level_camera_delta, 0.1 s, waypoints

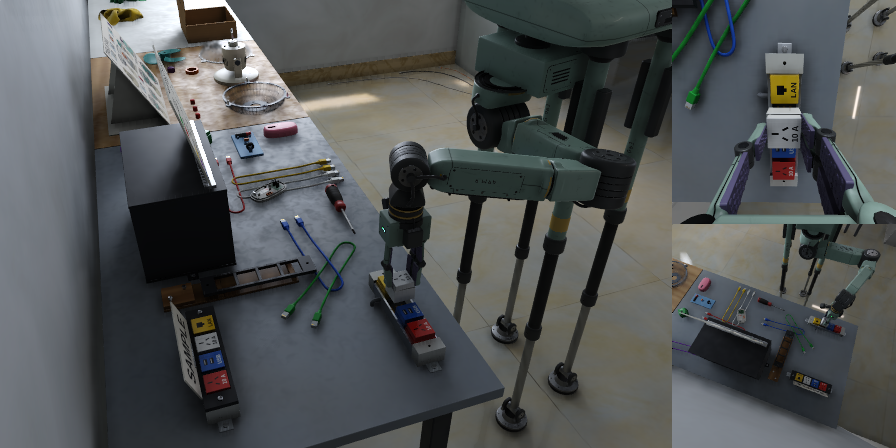R 125 775 927, 0 100 0, 94 0 33, 40. Base. Camera 1632, 0 57 82, 100 0 0

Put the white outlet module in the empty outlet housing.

R500515500499500500496 B500500500
